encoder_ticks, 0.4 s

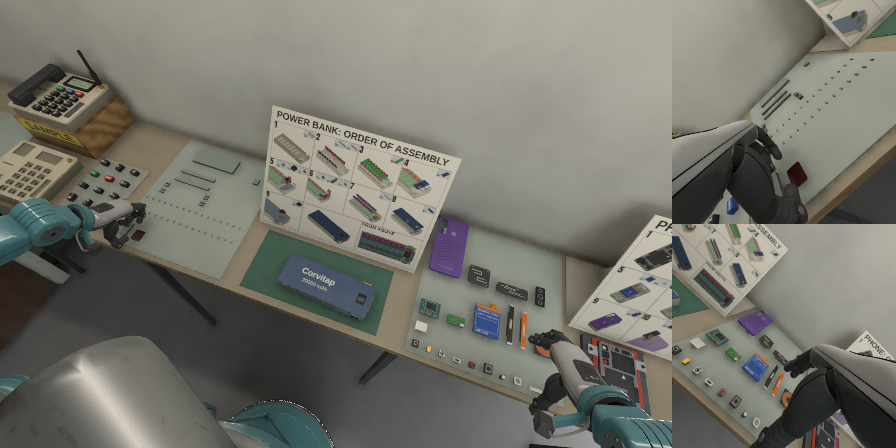R joints 8 59 36 130 67 -100 19, 399 -430 1007, 0 0 -100, 100 0 0, 96, tips 15 -12 123, 21 106 124, 4 106 125. L joints 92 99 -98 114 71 -40 23, 434 483 880, 0 0 -100, -100 1 0, 25, tips 17 -19 106, 16 -74 107, 6 -44 74. Torso joints 253. Base. Camera 202 -95 1620, 50 13 -86, 33 -94 5
2142,2720,2459,3524,2813,913,2260,96,15,-12,123,21,106,124,4,106,125,3095,3170,934,3340,2852,1592,2310,25,17,-19,106,16,-74,107,6,-44,74,253,0,0,2048

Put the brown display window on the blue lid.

2143,2721,2457,3524,2813,914,2261,96,15,-12,123,21,106,124,4,106,125,3070,3154,908,3333,2806,1636,2350,25,17,-19,106,16,-74,107,6,-44,75,253,0,0,2048
